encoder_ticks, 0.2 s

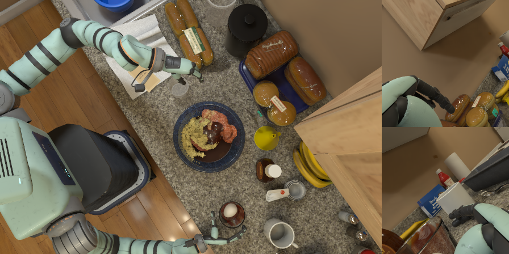R joints -2 15 39 114 -129 39 -139, 452 -484 60, 88 47 -4, 47 -88 0, 81, tips 14 -26 95, 18 98 100, 4 94 103. L joints 87 33 -37 91 73 -74 58, 591 -53 310, 33 -42 -84, -72 46 -51, 35, tips 15 4 105, 18 -54 106, 5 -33 54. Torso joints 243. Camera 440 -247 1144, 7 10 -99, 83 -55 0
2020,2215,2493,3347,584,2492,468,81,14,-26,95,18,98,100,4,94,103,3037,2423,1630,3086,2873,1211,2711,35,15,4,105,18,-54,106,5,-33,54,243

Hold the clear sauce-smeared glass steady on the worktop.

1974,2235,2528,3374,638,2509,461,81,13,-32,89,18,108,91,4,107,94,3038,2423,1630,3085,2873,1211,2711,36,15,4,105,18,-53,106,5,-33,54,242
